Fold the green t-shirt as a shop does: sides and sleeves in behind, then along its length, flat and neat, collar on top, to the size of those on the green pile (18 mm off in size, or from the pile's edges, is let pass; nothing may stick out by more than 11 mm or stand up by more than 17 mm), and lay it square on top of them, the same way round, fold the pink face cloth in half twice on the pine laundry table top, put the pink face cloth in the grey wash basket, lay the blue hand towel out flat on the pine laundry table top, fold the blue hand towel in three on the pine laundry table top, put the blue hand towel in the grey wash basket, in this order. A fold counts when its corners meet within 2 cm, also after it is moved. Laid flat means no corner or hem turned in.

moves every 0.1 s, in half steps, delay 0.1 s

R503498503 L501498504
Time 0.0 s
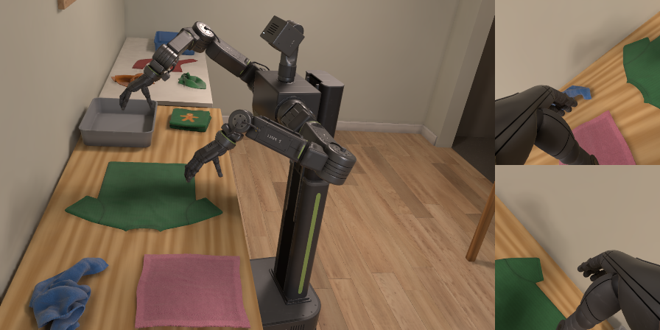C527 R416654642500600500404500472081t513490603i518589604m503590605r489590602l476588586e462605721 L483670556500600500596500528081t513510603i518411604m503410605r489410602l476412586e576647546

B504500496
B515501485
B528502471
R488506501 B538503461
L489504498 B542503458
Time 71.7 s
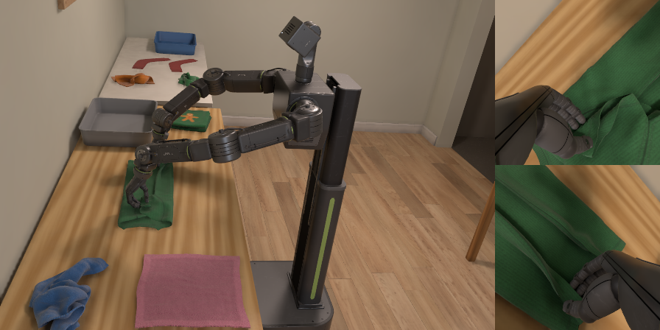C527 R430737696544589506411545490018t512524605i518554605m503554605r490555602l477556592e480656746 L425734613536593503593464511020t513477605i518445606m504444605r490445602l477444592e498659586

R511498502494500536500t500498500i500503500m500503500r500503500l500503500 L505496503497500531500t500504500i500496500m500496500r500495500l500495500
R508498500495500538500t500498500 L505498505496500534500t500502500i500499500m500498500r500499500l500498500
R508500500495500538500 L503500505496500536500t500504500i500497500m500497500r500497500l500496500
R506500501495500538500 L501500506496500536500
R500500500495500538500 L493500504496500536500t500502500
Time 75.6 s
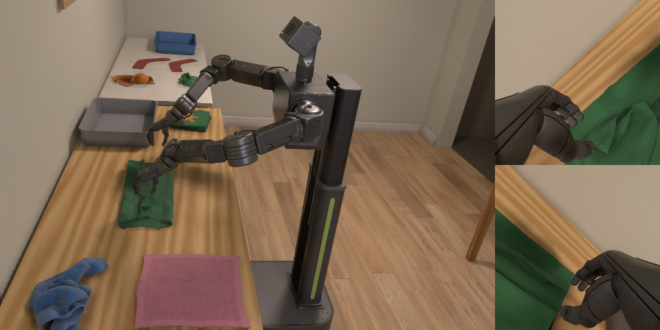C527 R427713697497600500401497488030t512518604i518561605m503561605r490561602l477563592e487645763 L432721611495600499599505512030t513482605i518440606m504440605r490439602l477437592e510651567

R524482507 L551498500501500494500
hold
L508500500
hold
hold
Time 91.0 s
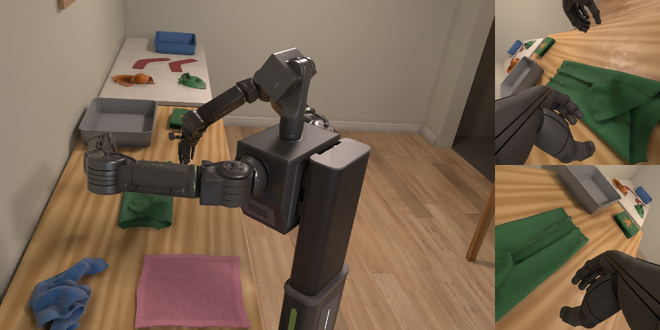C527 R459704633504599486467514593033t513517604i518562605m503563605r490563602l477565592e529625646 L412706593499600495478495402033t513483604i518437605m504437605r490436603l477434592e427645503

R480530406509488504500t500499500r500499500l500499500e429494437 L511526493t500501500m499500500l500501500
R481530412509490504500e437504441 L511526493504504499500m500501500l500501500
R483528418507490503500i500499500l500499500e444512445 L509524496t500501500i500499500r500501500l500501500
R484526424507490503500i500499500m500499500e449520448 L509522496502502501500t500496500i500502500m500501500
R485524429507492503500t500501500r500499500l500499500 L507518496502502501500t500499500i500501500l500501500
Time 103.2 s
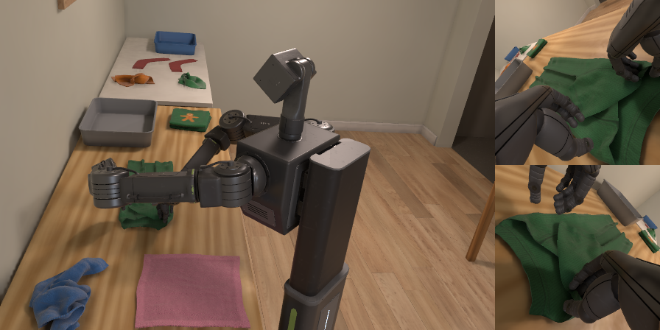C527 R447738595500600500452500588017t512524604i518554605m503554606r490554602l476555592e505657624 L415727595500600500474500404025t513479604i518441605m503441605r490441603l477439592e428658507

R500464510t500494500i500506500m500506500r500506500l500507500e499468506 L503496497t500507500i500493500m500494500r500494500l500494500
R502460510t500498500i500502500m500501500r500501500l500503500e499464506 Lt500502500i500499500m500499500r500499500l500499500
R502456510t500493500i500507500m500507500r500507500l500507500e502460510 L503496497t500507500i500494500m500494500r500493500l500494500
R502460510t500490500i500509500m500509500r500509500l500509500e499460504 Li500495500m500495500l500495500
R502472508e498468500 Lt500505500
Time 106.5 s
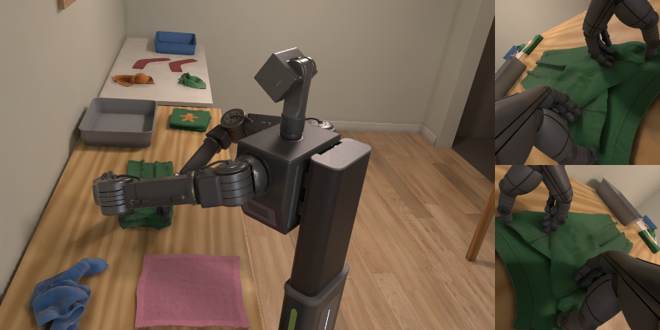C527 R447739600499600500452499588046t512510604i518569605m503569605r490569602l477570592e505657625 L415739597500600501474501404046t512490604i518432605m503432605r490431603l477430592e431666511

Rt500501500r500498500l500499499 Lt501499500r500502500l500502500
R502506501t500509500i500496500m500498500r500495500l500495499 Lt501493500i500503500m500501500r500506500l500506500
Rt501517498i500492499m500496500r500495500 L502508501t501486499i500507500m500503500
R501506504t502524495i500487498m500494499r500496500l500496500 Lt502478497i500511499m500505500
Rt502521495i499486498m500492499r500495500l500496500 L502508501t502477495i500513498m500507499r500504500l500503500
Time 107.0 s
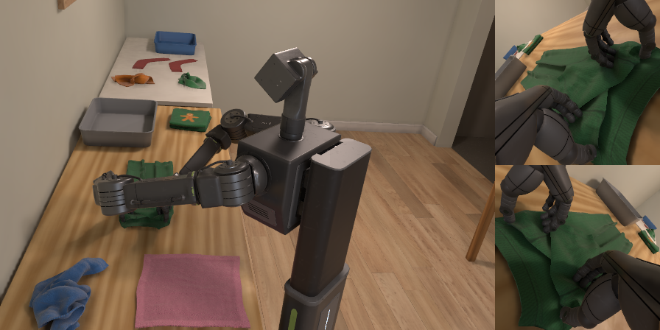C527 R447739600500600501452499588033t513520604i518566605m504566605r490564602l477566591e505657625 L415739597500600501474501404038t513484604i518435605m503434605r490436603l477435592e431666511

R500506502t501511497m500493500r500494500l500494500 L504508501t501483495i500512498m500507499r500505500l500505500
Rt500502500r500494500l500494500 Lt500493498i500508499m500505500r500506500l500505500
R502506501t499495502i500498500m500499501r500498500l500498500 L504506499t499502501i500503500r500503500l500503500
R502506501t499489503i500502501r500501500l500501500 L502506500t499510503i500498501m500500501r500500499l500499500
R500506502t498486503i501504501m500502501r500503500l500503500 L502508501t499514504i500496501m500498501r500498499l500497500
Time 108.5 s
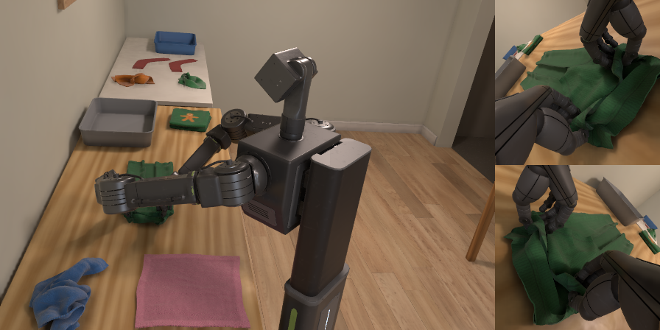C527 R446740602500600500452500588003t514537600i518551603m504553603r490553602l477555591e506657625 L416739599500600501474501404006t515466601i518448604m503446603r489447602l476446592e431666514

Rt501508497i499494499l500498500
R501508504t501509497i499493499 L500508502m500503500l500502500
R499508504m500497500r500498500l500498500 L500508502t500487495i500508498r500503500
R499508506t501511496i500492498 L503508503m501503499l500502500
Rm500496500r500498500l500498500 L503510503t501486494i500509497m501503499
R499508506t501512495r500498500 L503510503m500504499r500503499
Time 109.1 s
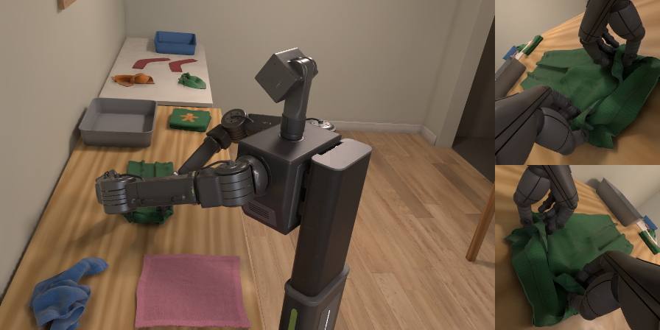C527 R445740603500600500452500588002t514536601i517550604m504551604r490550602l477552591e506657625 L416739600500600501474501404005t515466602i518449604m503448604r489449603l477448592e431666514

R499508506t501513495i500492497m500497499 L503510503
R499508506m500497499r500498500l500499500 L503510505
Ri500491497 Lt500485494l500501500
Rl500499500 L503508503
R501508504
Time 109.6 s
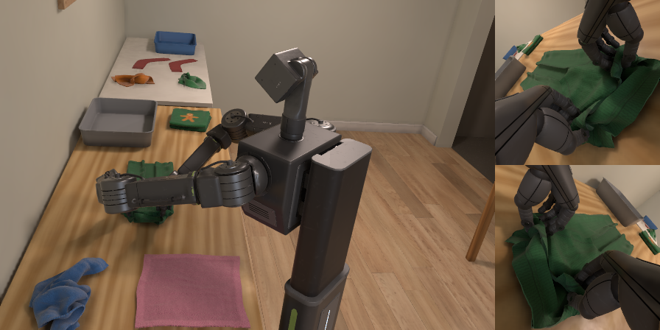C527 R445739604500600500452500588002t514536602i518550604m503550604r490548602l477550591e506657625 L417739601500600501474501404004t515466602i518450604m503449604r489450602l477449592e431667515

L502510501i499509497
R501508504
Rt501514494
Rm500496499r500499500
hold
Rl500499500
Ri499490497
hold
R503504503r500499500 L500506502
R501494506498500500500 L501496504496500499500
R502482508496500499500t501515494r500498500 L501484506
R502470510494500499500i500489496m500496498l500499500 L502472508494498499500
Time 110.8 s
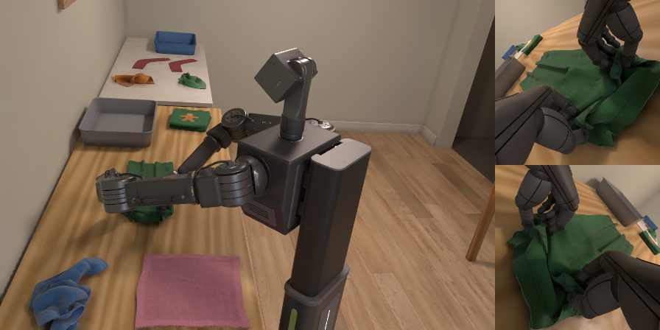C527 R445739604500600500452500588002t514536602i517550605m503550604r490547603l477548591e506657626 L416739601500600499473500404004t515465602i517449604m503449604r489451602l477450592e431666516

R502462510494500499500 L502462510494498499500t500485494i500511497m501504499r500502500l500501500
R503456512494500499500m500495498 L503454512492500500500
R502452518492500500500t501515493i499488496 L500450516492500500500
R502450524489500498500m501495498 L499450523489500498500t500485493i499512496m500505498r500502500l500501500
R499448531487500499500r500499499 L499448529487500499500t500484493
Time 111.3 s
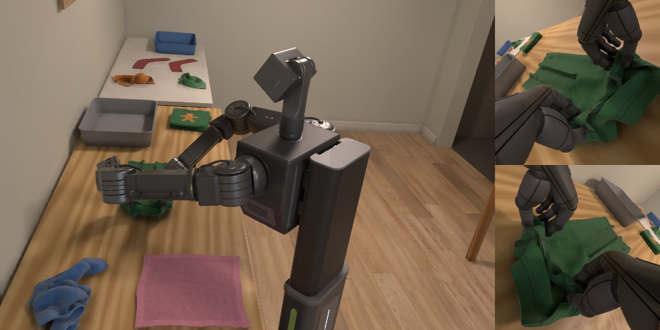C527 R444730607501600494452505588001t514536602i518551605m503550604r490546603l477547591e508651631 L416730604501600494474494404003t515465603i518448605m504449605r489452602l477451592e431661518

R498450533487500499500l500499500 L498450535485500499500
R498452535485500499500m500495498 L498452535485500499500i499513496l500501500
R498458535487500499500r500499500 L498456535487500499500m500505498
R498460535487500499500 L498460533487500499500
R499466531489500498500e516472515 L498464533489500498500t500483492r500501500l500501500
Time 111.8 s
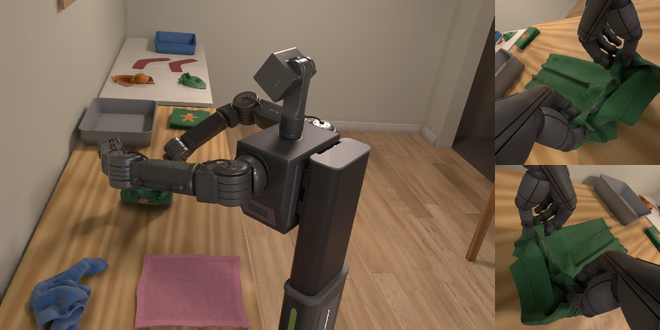C527 R444719615502599484452515587001t514536602i517550605m503550604r489545602l477546591e514645638 L415720611502599483474484405003t515465603i517449606m503450604r489454602l477452592e433656529

R499470529489500498500e513472511 L499470529490500500500m501505498
R498476527489500498500e513476509 L498476527490500500500
R499480523491500498500 L499480521492500500500
R501488514 Li500513495
hold
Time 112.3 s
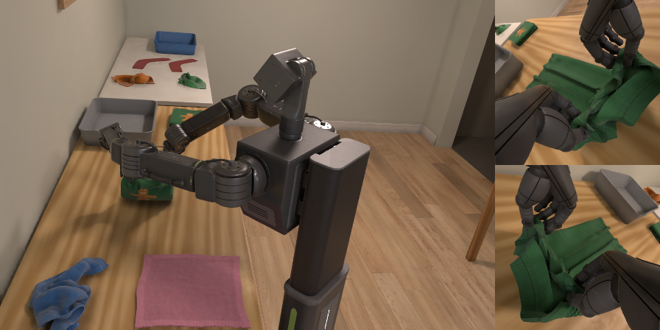C527 R443714621503597476452522585001t514536602i517550605m503550604r489545602l477546591e518639641 L414714617503597476474477406003t515465603i517449606m504450604r489454603l477453592e439654542

Li499513495
hold
L503498497
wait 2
R503500497
L505498495
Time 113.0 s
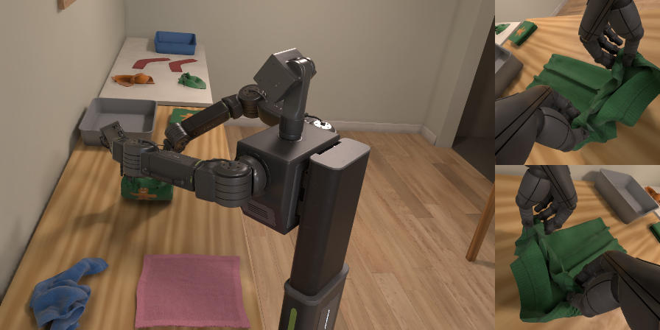C527 R443713621503597476452523585001t514536602i517550605m503550604r489545602l477546591e518639641 L414714618503597475474477406003t515465603i517449605m504450604r489454603l477453592e439653543

R501500498
hold
hold
hold
B502498500
B509492500
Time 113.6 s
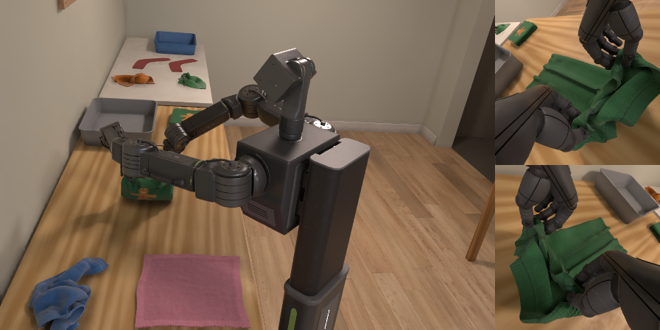C527 R443714621503597476452523585001t514536602i517550605m503550604r489545602l477546591e518639641 L414714618503597476474477406003t515465603i517449605m504450604r489454603l477453592e439653542

B519482500
B530472500
B538465499
B542461499
B541461500
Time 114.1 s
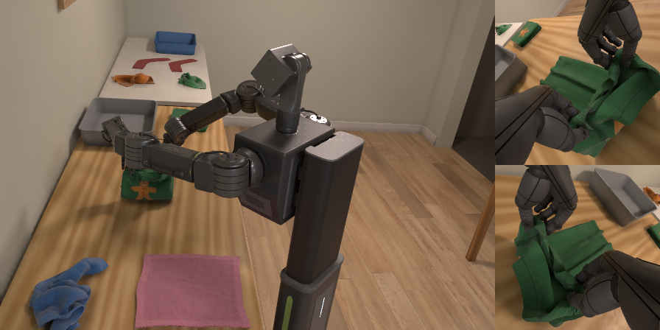C527 R440714637503597476452523585001t514536602i517550605m503550604r489545602l477546591e516639657 L412714633503597476474477406003t515465603i517449605m504450604r489454603l477453592e437654559

L503494493 B537465500
Ri500488495 B530472500
B520482500
B509492500
Rt501516493
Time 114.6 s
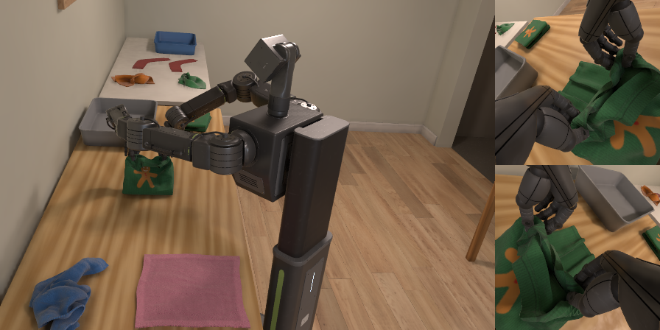C527 R437714662503597476452523585001t514536602i518550605m503550605r489545602l477546591e512639682 L408714659503597475474477406003t515465603i517449605m504450604r489454603l477453592e433653583

hold
hold
hold
hold
hold
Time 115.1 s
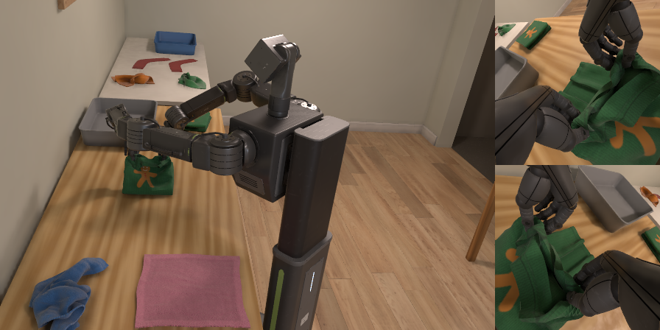C527 R437713661503597476453523585001t514537603i519551605m503550605r489545602l477546591e512639682 L408714658503597476474477406003t515465603i517449605m504450604r489454603l477453592e433653584

hold
hold
hold
hold
R501500498 L503500497 B501499500
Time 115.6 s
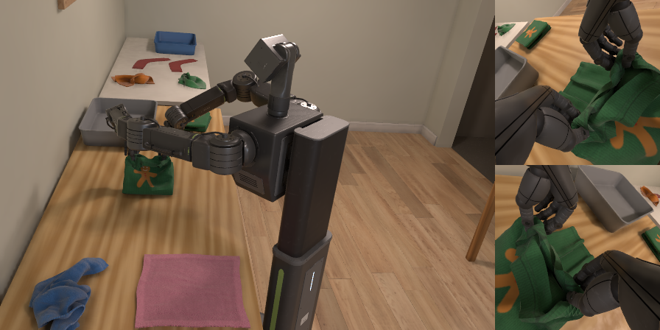C527 R437713662503597476453523585001t514537603i519551605m503550605r489545602l477546591e512639682 L408714659503597476474477406003t515465603i517449605m504450604r489454603l477453592e433653584

R503500493 L504498493 B502498500
R504498491 L505498488 B503497500
R504498489 L505498486 B503497500
R505498485 L505498485 B504496500
R504498481 L506498480 B505495500
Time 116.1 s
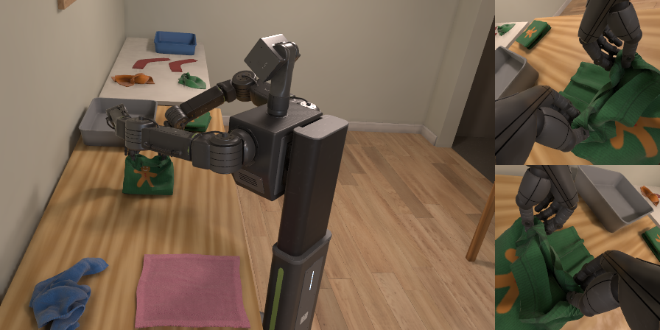C527 R437714662503597476453523585001t514537603i519551605m503550605r489545602l477546591e512639683 L408714659503597476474477406003t515465603i517449605m504450604r489454603l477453592e431653583

R505498478 L505498478 B506494500
R505500478 L505498476 B507493499
R507500476 L506498474 B508492499
R506500472 L506498472 B508492500
R505498470 L507498468 B509491500
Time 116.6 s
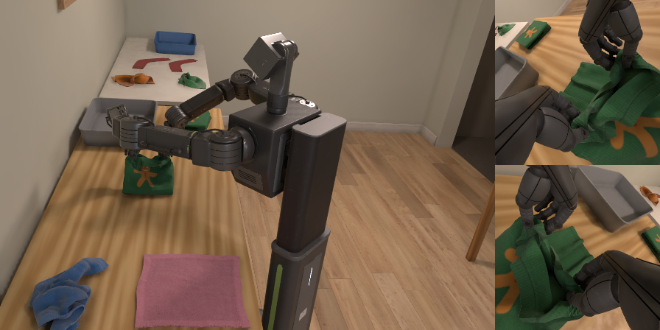C527 R437714662503597476453523585001t514537603i519551605m503550605r489545602l477546591e510639687 L408714659503597476473477406003t515465603i517449605m504450604r489454603l477453592e428652582

R506498466 L506498466 B510490500
R506498466 L506498464 B510490500
R506500466 L506498466 B510490500
R508498463 L507498461 B511489500
R507498461 L507498459 B512488500
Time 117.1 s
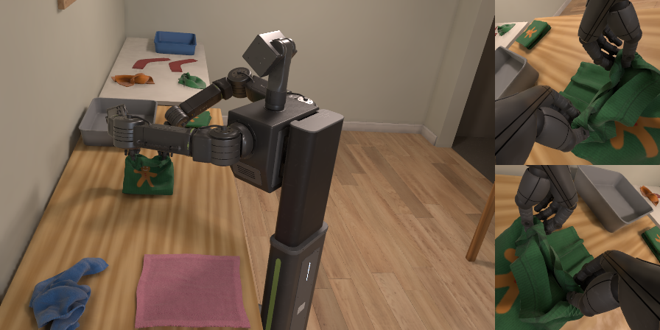C527 R437714662503597476453523585001t514537603i519551605m503550605r489545602l477546591e507639692 L408714659503597476474477406003t515465603i517449605m504450604r489454603l477453592e423651580

R507498461 L507500461 B512488500
R507500461 L507498461 B512488499
R507498459 L509498459e492490465 B512488499
R508498457 L509498459 B512488500
R509498459 L509498459 B512488500
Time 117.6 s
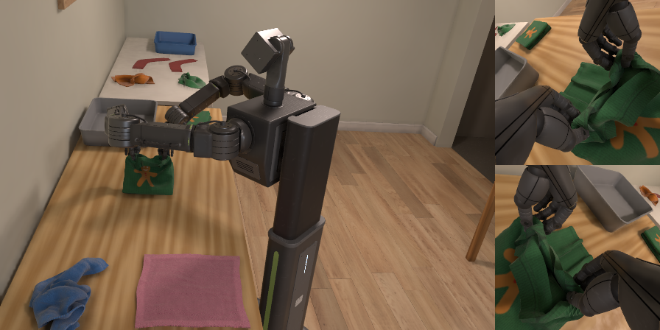C527 R437714663503597476453523585001t514537603i519551605m503550605r489545602l477546591e503639698 L408714660503597476473477406003t515465603i517449605m504450604r489454603l477453592e420650579

R507498461 L507498459 B512488500
R507500461 L507498461 B511489500
R507500461 L507498461 B511489500
R507498461 L507498461 B511489499
R508498463 L507498461 B511489500
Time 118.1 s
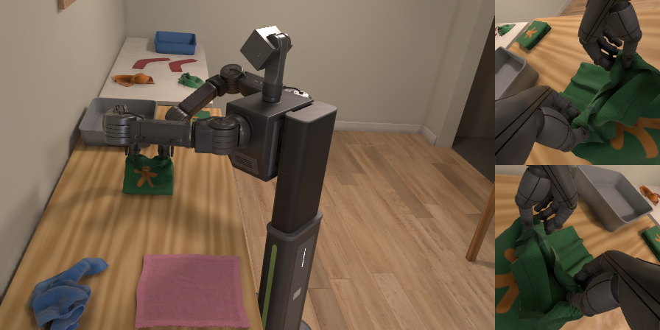C527 R437714662503597476453523585001t514537603i519551605m503550605r489545602l477546591e498639702 L409714659503597476473477406003t515465603i517449605m504450604r489454603l477453592e418648579

R506498466 L506498466 B511489500
R506498466 L507498468 B510490500
R507498468 L507498470 B509491500
R507498470 L507498470 B508492500
R506498472 L507498470 B508492500
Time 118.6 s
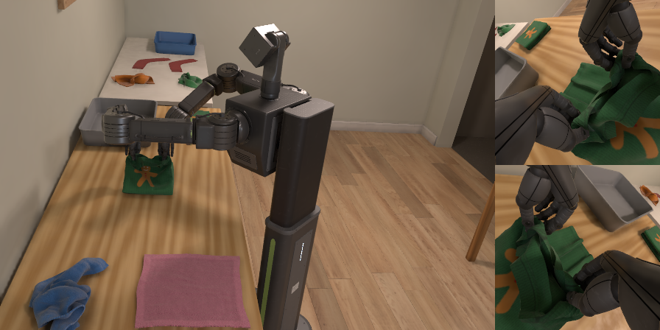C527 R437714662503597476453523585001t514537603i519551605m503550605r489545602l477546591e495639706 L409714659503597476473477406003t515465603i517449605m504450604r489454603l477453592e417648579

R507498476 L506498474 B508492499
R506500480 L505500478 B507493500
R506500482 L504498483 B506494500
R504498483 L504498483 B505495500
R505498485 L505498485 B504496500
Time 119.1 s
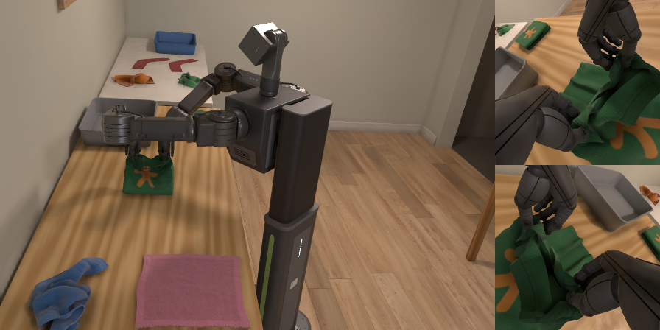C527 R437714663503597476453523585001t514537603i519551605m503550605r489545602l477546591e492640708 L409714659503597476473477406003t515465603i517449605m504450604r489454603l477453592e417648579

R504498489 L505498488 B503497500
R504498493 L504498493
R503498495 B501499500
L503498497
hold
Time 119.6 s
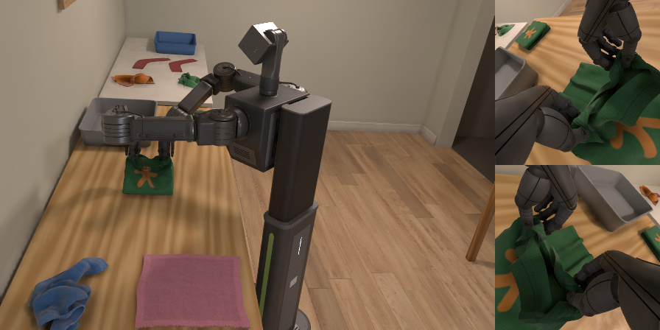C527 R437714662503597476453523585001t514537603i519551605m503550605r489545602l477546591e491640709 L409714659503597476473477406003t515465603i517449605m504450604r489454603l477453592e417648579

hold
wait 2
R502504510496500501500 L502502510496500499500
R500508518492500500500e512526524 L500508518492500500500
R498514527487500499500e519542537 L498514527487500499500
R498518533483500498500 L497516531485500499500
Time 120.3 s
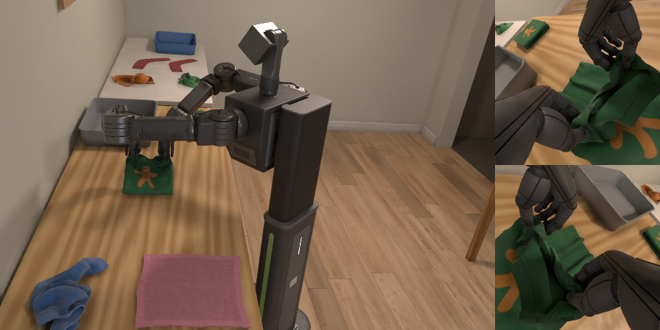C527 R437714663503597474453524585001t514537603i519551605m503550605r489545602l477546591e492641710 L409714660503596474473475407003t515465603i517449605m504450604r489454603l477453592e416648581

R499522537481498498500 L496520536481500498500
R499526537479498499500 L497524538479500499500
R497528538477500499500 L495528538477500499500
R497532538475500498500 L495532538477500499500
R497534538475500498500 L496534536477500499500
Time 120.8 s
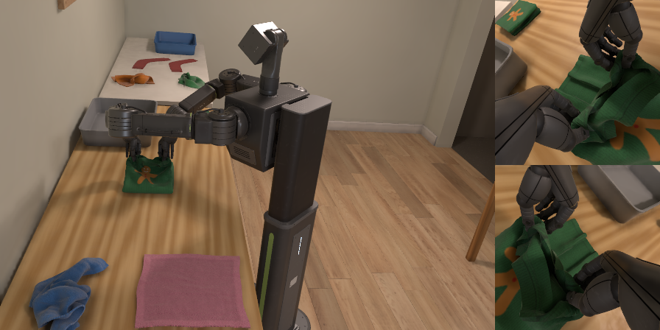C527 R436720670505592460453537580001t514536603i519550605m503550605r489545602l477546591e498649719 L407720667505591460473462411003t515465603i517449605m504450604r489455603l477453592e416650597

R498534535477500497500 L498534533477500499500
R499532529479500499500 L499532529479500499500
R500530525481500498500 L500530525481500498500
R499528521484500500500 L499528521483500498500
R500524518485500499500 L500522516485500499500e530514565
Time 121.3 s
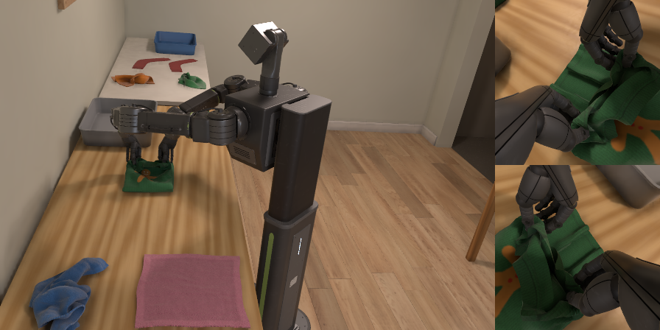C527 R435727677507583444454552572001t514536603i519550605m503550605r489545602l477546591e504656725 L406727674507583444472448419003t515465603i517449605m504450604r489455603l477453592e420655615

R501514512 L502514510
hold
R502500500 L502498500499500502500
hold
hold
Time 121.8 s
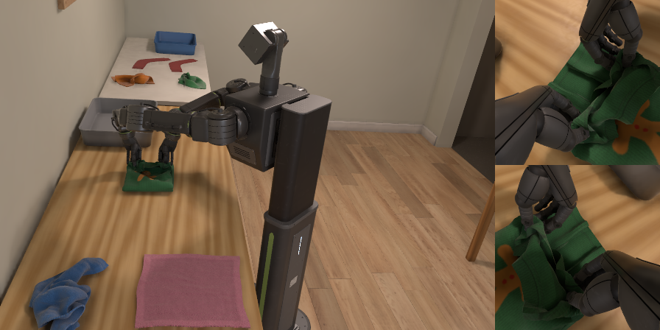C527 R435730680507579439454557568001t514536603i519550605m503550605r489545602l477546591e506660726 L406730676507579439472443423003t515465603i517449605m504450604r489455603l477453592e424657623

hold
hold
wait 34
R501500504 L502502501
R502502508 L501504506
R501504514498500499500 L500506510e515506527
